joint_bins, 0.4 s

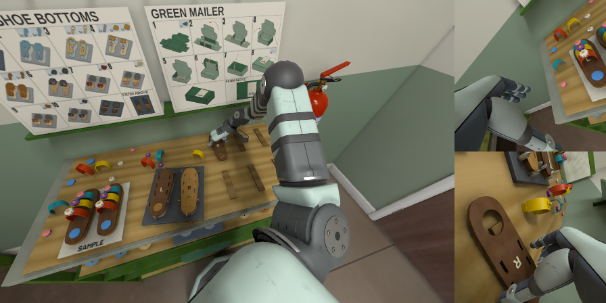R joints 129 29 -23 90 -45 -18 -89, 534 -358 912, 30 -12 -95, 40 92 1, 53, tips 13 -6 105, 13 83 106, 6 36 62, -8 34 55. L joints 157 -10 -54 118 -50 -13 -14, 448 356 1106, 0 0 -100, -100 0 0, 81, tips 13 10 103, 18 -89 104, 3 -89 105, -11 -90 102. Torso joints 724. Base. Head -41 49. Camera 113 -52 1454, 49 -43 -76, -66 -75 0

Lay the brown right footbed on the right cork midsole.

123 129 130 126 128 130 127 135 128 133 128 128 127 128 128 128 128 128 128 128 128 128 128 128 128 128 128 255 128 128 128 128 128 128 128 128 128 128 128 128 128 128 128 128 128 128
